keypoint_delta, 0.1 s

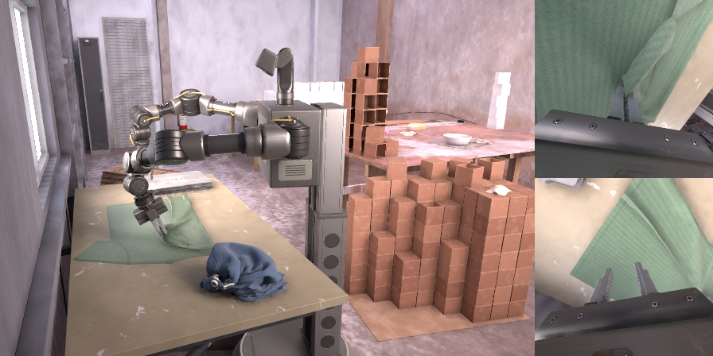R -558 517 1844, 4 100 1, 97 -4 -25, 39. L -389 613 1433, 35 92 15, 85 -38 36, 4. Base. Camera 1467, 0 27 96, 100 0 0

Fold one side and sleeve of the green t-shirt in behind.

R500500500 L517481507485506494493501497
